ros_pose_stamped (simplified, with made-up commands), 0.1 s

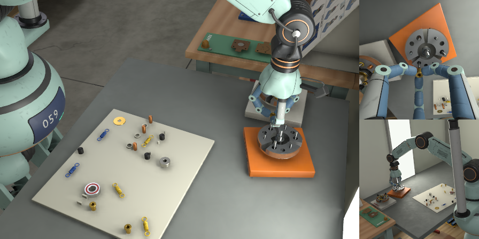R 621 119 92, -1 0 -100, -67 -74 1, 11, tips 0 -14 132, 12 7 133, -12 6 132. Base. Camera 639 -614 717, -24 70 -67, 95 32 0
pose: {position: {x: 0.6210, y: 0.1186, z: 0.0918}, orientation: {x: 0.932, y: -0.362, z: -0.006, w: 0.004}}
gripper: {position: 0.0114}
thumb: {thumb_x: 0.0000, thumb_y: -0.0138, thumb_z: 0.1324}
index: {index_x: 0.0120, index_y: 0.0069, index_z: 0.1325}
middle: {middle_x: -0.0118, middle_y: 0.0062, middle_z: 0.1324}
base: {forward: 0.0000, left: 0.0000, turn_left: 0.000}

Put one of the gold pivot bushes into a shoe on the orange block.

pose: {position: {x: 0.6217, y: 0.1187, z: 0.0888}, orientation: {x: 0.932, y: -0.362, z: -0.003, w: 0.003}}
gripper: {position: 0.0085}
thumb: {thumb_x: 0.0000, thumb_y: -0.0133, thumb_z: 0.1318}
index: {index_x: 0.0104, index_y: 0.0062, index_z: 0.1312}
middle: {middle_x: -0.0102, middle_y: 0.0056, middle_z: 0.1311}
base: {forward: 0.0001, left: 0.0000, turn_left: 0.000}
